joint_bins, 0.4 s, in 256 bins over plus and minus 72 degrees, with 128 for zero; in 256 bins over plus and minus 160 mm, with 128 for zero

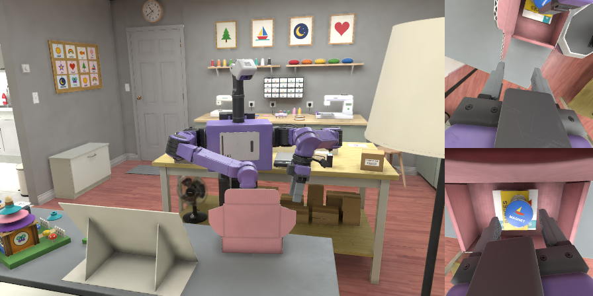R joints 98 12 73 80 -65 -84 88, 558 10 857, 19 2 -98, 9 -100 0, 70. L joints 99 36 92 74 -42 -113 -14, 600 175 999, 3 -16 -99, -100 1 -3, 50. Torso joints 690. Base. Camera 1699 -87 1465, -97 0 -25, 1 100 -2

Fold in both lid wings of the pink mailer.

130 157 140 150 128 125 85 135 127 123 129 120 127 127 126 136 127 128 128 128
